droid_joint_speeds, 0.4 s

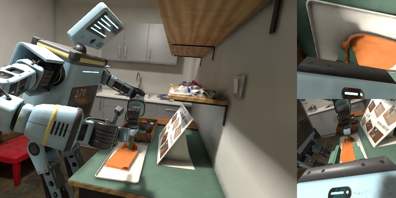R joints 77 71 -83 103 -24 59 -100, 397 -223 1008, -8 95 -30, 100 9 1, 38. L joints 80 21 -96 101 -116 79 84, 380 43 818, 0 -3 -100, 0 -100 3, 9. Torso joints 486. Base. Camera 613 -847 1259, -17 97 -15, 98 18 9

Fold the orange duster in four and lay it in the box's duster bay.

[0.00, 0.00, 0.00, 0.00, 0.00, 0.00, 0.00, 0.66, 0.11, 0.09, 0.06, 0.19, 0.10, 0.16, 0.05, 0.95, 0.000, 0.000, 0.000, 0.000]
